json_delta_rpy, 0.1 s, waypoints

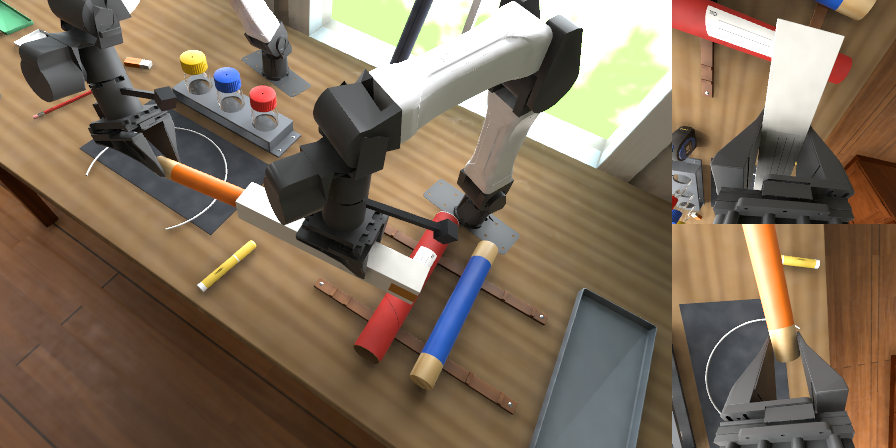R 467 -93 127, 9 46 -88, 93 27 23, 33. L 359 258 127, -1 6 -100, 95 30 1, 44. Camera 620 388 646, -44 -34 -83, -69 71 8

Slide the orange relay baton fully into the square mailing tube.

{"right": {"position": {"x": -0.1, "y": 0.2, "z": -0.7}, "rotation": {"roll": -0.4, "pitch": -0.1, "yaw": -0.5}, "grip": 0.36}, "left": {"position": {"x": 0.1, "y": -0.7, "z": -0.3}, "rotation": {"roll": -0.3, "pitch": 0.0, "yaw": 0.0}, "grip": 0.53}}
